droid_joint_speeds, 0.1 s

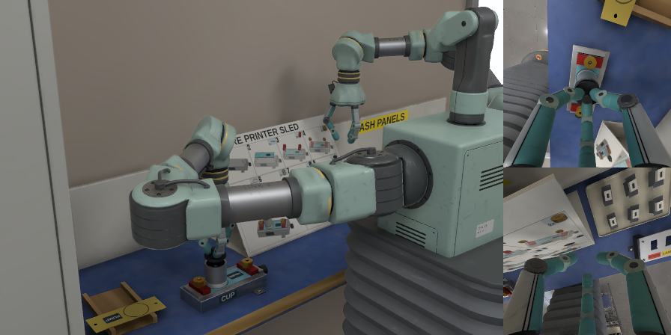R joints 119 32 -110 89 -99 105 -27, 527 -182 220, 0 0 -100, -70 -72 0, 35, tips 0 -25 146, 22 12 147, -22 13 147. L joints 82 77 -73 132 -127 122 58, 339 361 109, 1 1 -100, 70 71 1, 10, tips 0 13 146, 11 -7 146, -11 -6 146. Torso joints 347. Base. Camera -637 947 672, 78 -54 -32, -57 -82 -1

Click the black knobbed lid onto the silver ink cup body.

[0.00, 0.00, 0.00, 0.00, 0.00, 0.00, 0.00, 0.76, 0.000, 0.000, 0.000, 0.000, 0.000, 0.000, 0.000, 0.000, 0.000, -0.06, 0.01, -0.02, 0.00, -0.02, -0.07, 0.03, 0.91, 0.000, 0.000, 0.000, 0.000, 0.000, 0.000, 0.000, 0.000, 0.000, 0.000, 0.000, 0.000, 0.00]
